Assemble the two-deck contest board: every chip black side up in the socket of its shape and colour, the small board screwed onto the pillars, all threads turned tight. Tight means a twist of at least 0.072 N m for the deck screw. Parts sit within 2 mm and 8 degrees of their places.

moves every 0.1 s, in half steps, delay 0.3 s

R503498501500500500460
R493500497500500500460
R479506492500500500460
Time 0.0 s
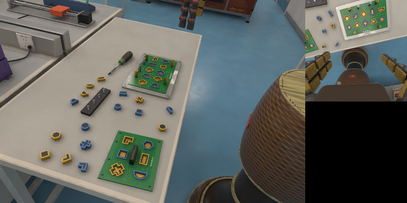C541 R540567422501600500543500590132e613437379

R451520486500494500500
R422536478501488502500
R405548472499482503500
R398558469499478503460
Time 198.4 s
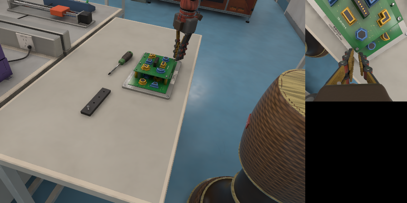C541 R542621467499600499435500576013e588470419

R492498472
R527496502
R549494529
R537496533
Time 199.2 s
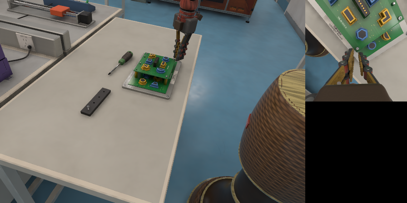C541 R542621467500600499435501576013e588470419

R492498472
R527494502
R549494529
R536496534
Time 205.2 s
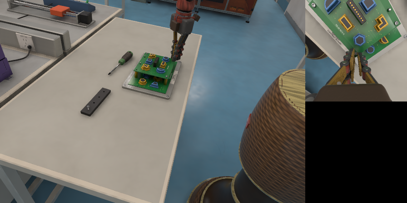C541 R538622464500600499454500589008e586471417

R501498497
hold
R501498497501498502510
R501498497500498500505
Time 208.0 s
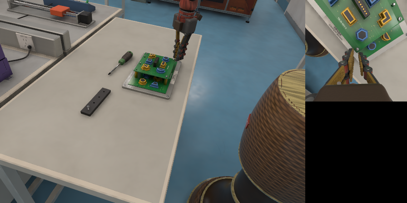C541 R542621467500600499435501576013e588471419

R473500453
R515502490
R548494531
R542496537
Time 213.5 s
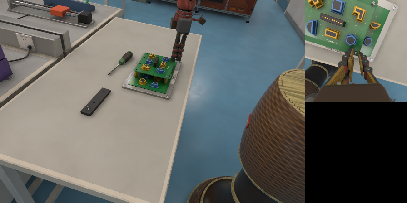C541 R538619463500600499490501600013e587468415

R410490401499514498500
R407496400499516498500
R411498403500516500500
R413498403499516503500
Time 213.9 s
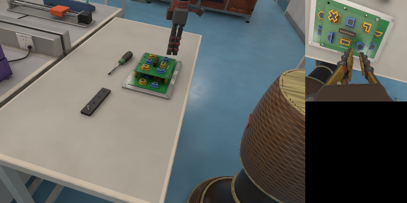C541 R529610453500600500494500600017e585464408

R415502402499516503500
R412506402498518501500
R411508403498518501500
R409510404498516501500
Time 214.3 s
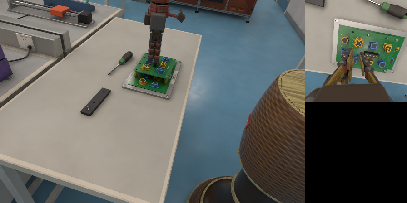C541 R508610430501600500507500600017e573467395

R412514404497516502500
R413514406498518504500
R416520407499518503500
R416524407499516503500
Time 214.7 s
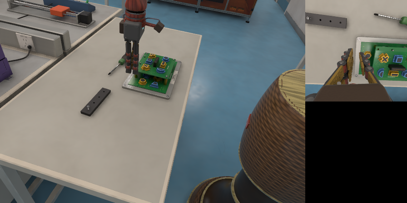C541 R488612410502600501519499598017e562473386

R419534412498514501500
R427542421498510501500
R449544445499506503500
R474538469
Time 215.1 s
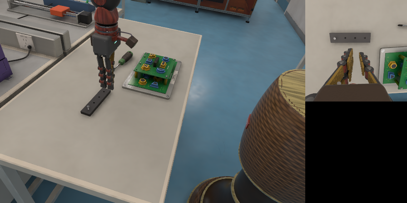C541 R470617390502600501531499595017e550484376

R492520491498502504500
hold
hold
hold
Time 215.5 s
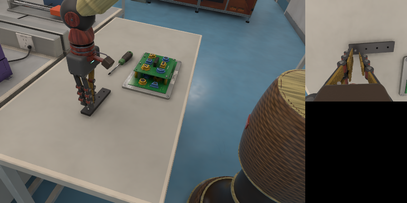C541 R460626379502600501535499594017e544493372

hold
hold
hold
R504496502
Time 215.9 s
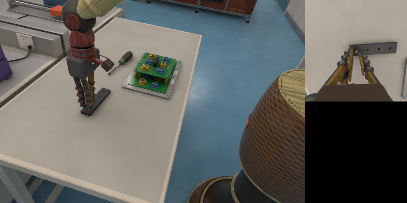C541 R460627380501600500535500594017e544493372

hold
R504496502
hold
hold
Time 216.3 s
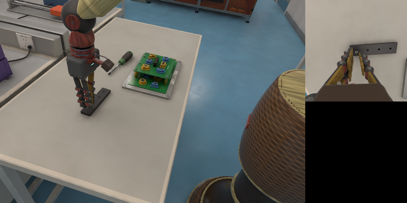C541 R460627380501600500535500594017e544493372

R503506501
R503514501
R504514502
R503504501
R503498501
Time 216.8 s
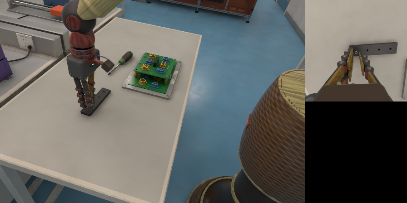C541 R460629380501600500535500594017e544495373

hold
hold
hold
R503496501500500500490
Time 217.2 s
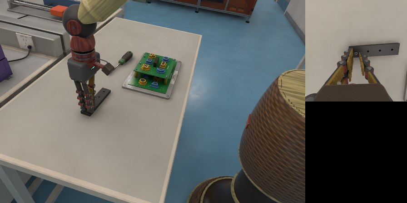C541 R460630380501600500535500594017e543495373

hold
hold
hold
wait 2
R503496501500500500497e488504500
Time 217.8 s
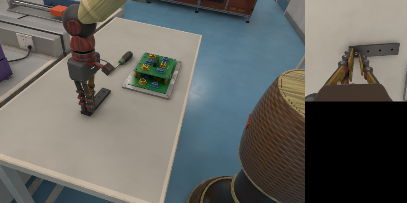C541 R460630380501600500535500594009e543495373

Re488504500
R503494501
R504476502
R507454507500504500500
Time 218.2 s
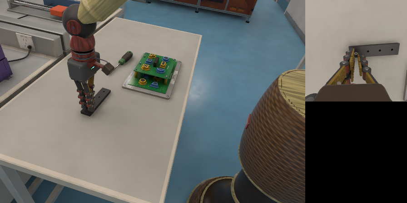C541 R460630380501600500535500594008e543494373

R526436533501522502500
R546434563500544500500
R560442585498562501500
R565460596500572500500
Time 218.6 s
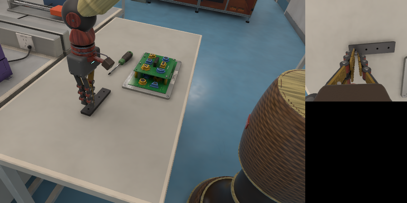C541 R462622382501600500541499591008e546488374

R567474600499578498500
R567480600499578498500
R570486600499578498500
R570492600502578499500
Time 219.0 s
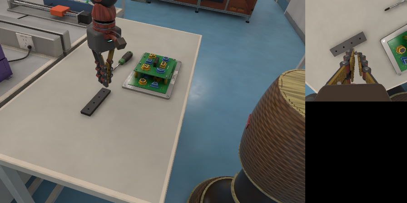C541 R475613402500600500580500560008e555478383

R569500599502574499500
R565508592502564499500
R551514570502540499500
R530516545502518499500
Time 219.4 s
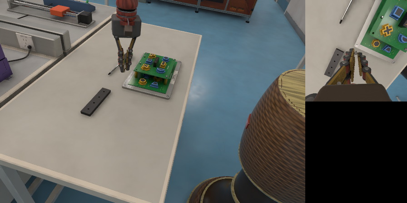C541 R489612422500600499600500508008e563473394

R514512519
hold
hold
R503496498500500500500
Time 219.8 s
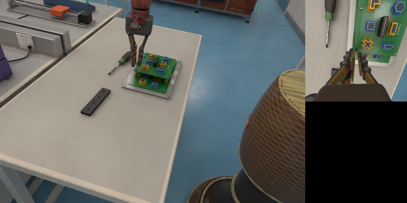C541 R496616433500600499599499488008e565474400

hold
hold
R501502502
R501508502
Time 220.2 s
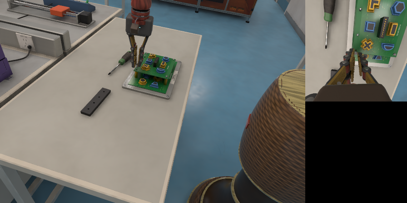C541 R496616433501600500599499488008e565474400

R503510501
R503508501
hold
hold
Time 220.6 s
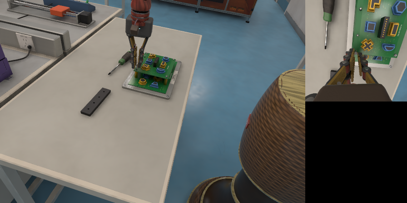C541 R496618433501600500599499488008e565475400

hold
R503502501
R501508502
R501512502
R501510502500506500500
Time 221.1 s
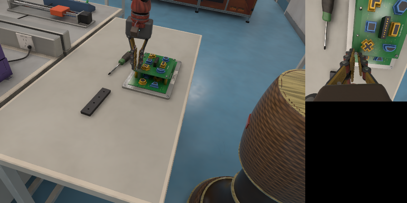C541 R496618433501600500599499488008e564476400

R500504500500538500500
R498500501501574502500
R497500502501592502500
R497498502501590502500
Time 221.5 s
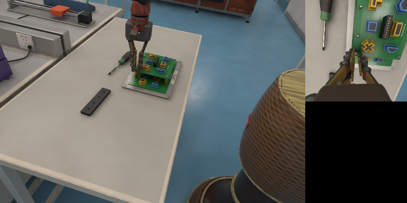C541 R496621433501600499599499484008e563477401

R499498503500558500500
hold
R503498501501504502500
hold
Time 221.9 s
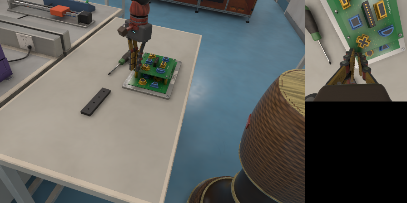C541 R495621433501600500572499430008e563478401

hold
R502498499498500501505
hold
hold
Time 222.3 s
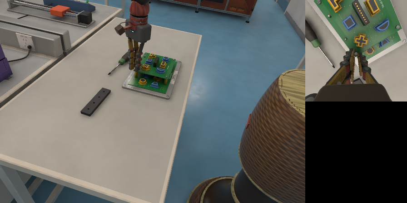C541 R495621433501600500569499427008e563478401

hold
R503498501
hold
R500496500
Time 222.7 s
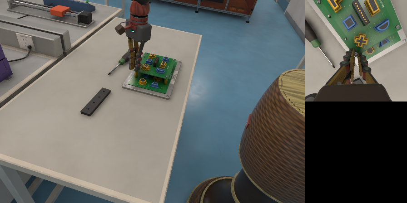C541 R495621433501600499569499427012e563478401

R486496492
R473496484
R485496479
R509498485
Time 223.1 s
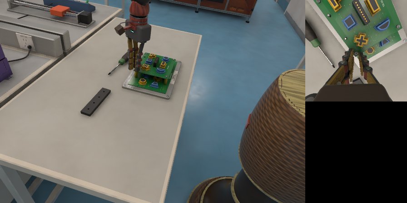C541 R494621433500600499569499427013e562478401

R533496508
R541498531
R533500538
R513500528
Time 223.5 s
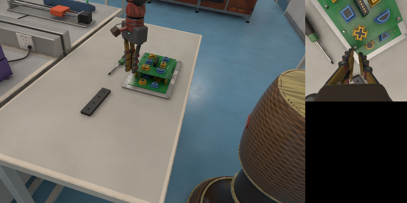C541 R493621430500600500569500428014e562478399

R476496496
R457494465502500499500
R469494462
R500496477
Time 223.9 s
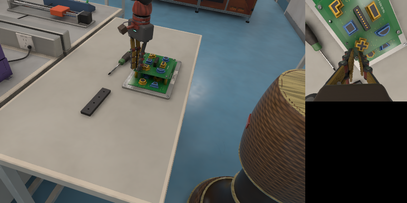C541 R496621435501600499569498427014e563478402

R532498506
R541496531
R536498539
R513498528
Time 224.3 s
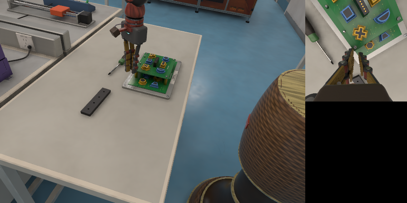C541 R493621430500600500569500428014e562478399

R476496496
R457496465
R468496461
R500496477
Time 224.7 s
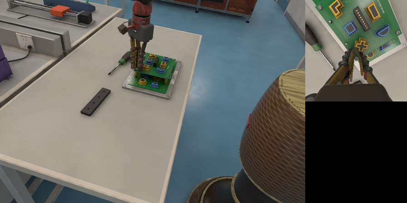C541 R496621435501600499569499427014e563478402

R532498506
R541498531
R533500538
R511500529
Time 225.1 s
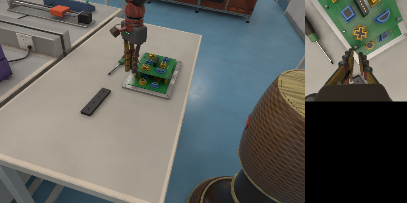C541 R492621430501600500569499427013e561479399

R476496496
R459494464
R468496461
R498496475
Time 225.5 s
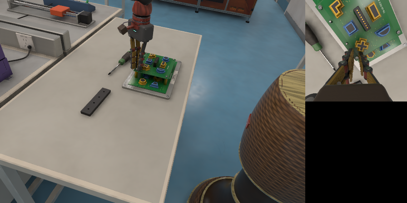C541 R496621435501600499569499428014e563478402

R530496507
R542496533
R536500539
R510498527
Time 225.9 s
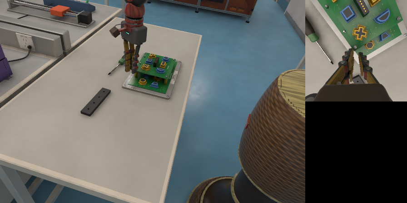C541 R493621430500600500569500428014e562478399

R475496494
R457494465
R469494462
R500496477
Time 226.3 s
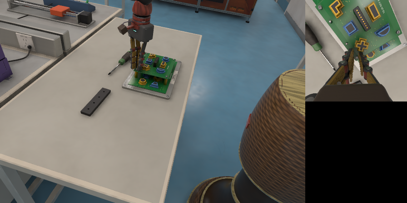C541 R496622435501600499569499427014e563479402

R532498506
R542496530
R533498538
R510498527
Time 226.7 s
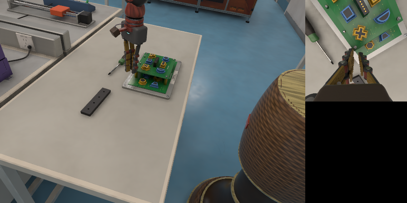C541 R493621430501600500569500428014e562478399

R476498496
R459496464
R469494462
R500494477
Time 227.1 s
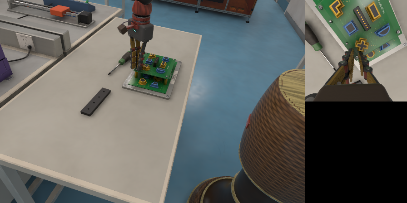C541 R496621435501600499569499427014e563479402

R532498506
R541498528
R536500527
hold
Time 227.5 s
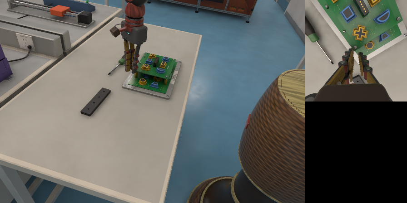C541 R493621430500600500569500428014e562478399

R506498501
hold
R504498502
R503498512
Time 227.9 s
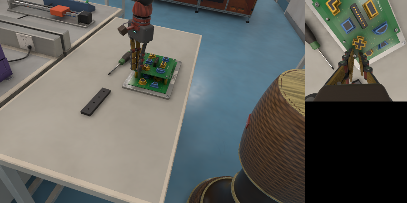C541 R497621434500600500569500428013e564477401

R497498518
R477496498
R458494467
R468494461
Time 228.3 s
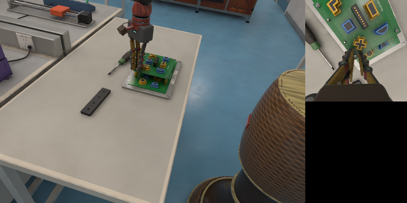C541 R497622436501600500569499427013e564478402

R497494476
R531498504
R542496530
R533498538
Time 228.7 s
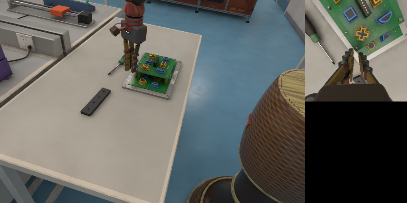C541 R492622430501600500569499427013e561479399

R511498529
R476498496
R459496464
R468494461
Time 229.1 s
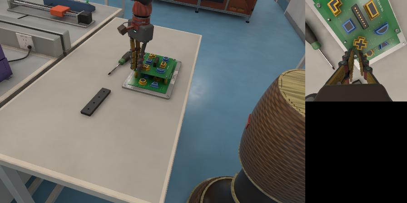C541 R497621435500600500569500428013e564477401

R497494476
R529498505
R541498531
R536498543
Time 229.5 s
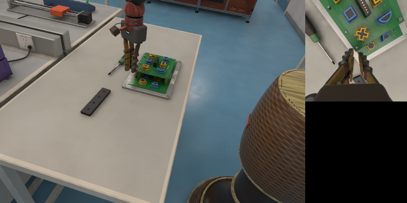C541 R492621430501600500569499427013e561479399

R528498544
R490502506
R457496465
R463494457
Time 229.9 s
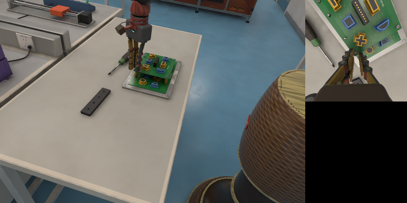C541 R497621436500600499569499427013e564478403

R491496470
R527498502
R541496531
R535498542
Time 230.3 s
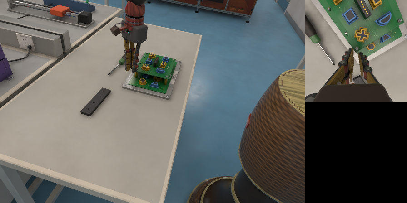C541 R492622430501600500569499427013e561479399

R518498533
R494498506
R484496482
R484496482
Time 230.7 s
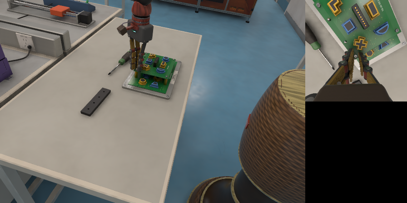C541 R497621436501600499569499427013e564478403

hold
hold
hold
hold
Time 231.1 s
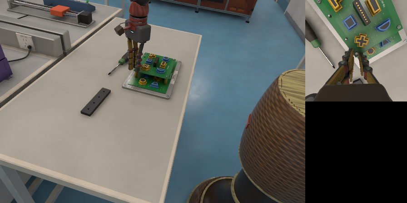C541 R495622434501600500569499427013e563479401

hold
R505498497500452500500
R508498495500412500487
R508498497500430500500
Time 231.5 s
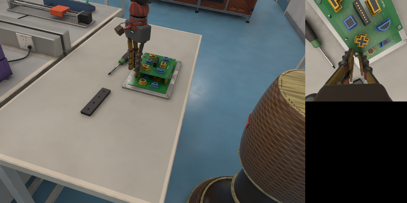C541 R495622434501600500569499427013e563478401

hold
hold
hold
R503498501
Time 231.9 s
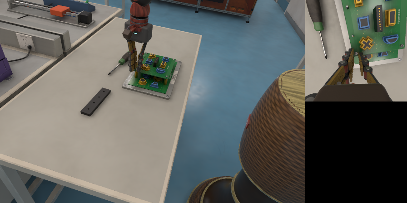C541 R495622433501600500593499463013e563478401

hold
hold
hold
hold
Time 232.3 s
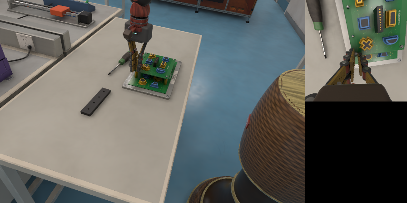C541 R496622433501600500593499463008e563478401

R503496501500506500500
R499496503500542500500
R498496504498584501500
R499498506501604502500
